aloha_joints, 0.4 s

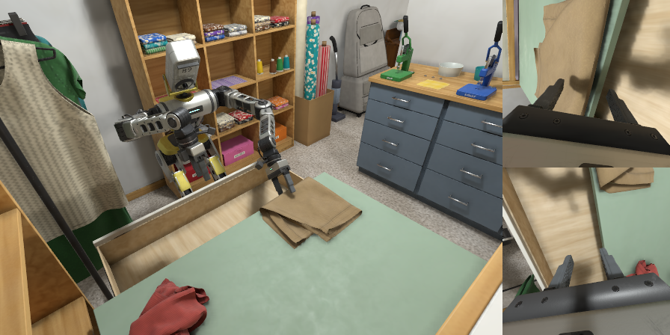R joints 111 28 -91 54 -82 92 -64, 609 -216 962, 26 9 -96, 97 1 26, 50. L joints 89 13 -95 53 -117 47 -40, 723 70 798, 71 -13 -70, -70 -1 -71, 80. Torso joints 223. Base. Camera 1356 -518 1523, -68 46 -57, 60 80 -7
[1.549, 0.219, -1.661, 0.924, -2.039, 0.819, -0.691, 0.72, 1.935, 0.490, -1.595, 0.950, -1.430, 1.603, -1.118, 0.45, 0.223, 0.000, 0.000, 0.000]

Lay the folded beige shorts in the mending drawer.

[1.537, 0.215, -1.664, 0.914, -2.045, 0.808, -0.690, 0.72, 1.935, 0.490, -1.595, 0.949, -1.430, 1.603, -1.118, 0.45, 0.223, 0.000, 0.000, 0.000]
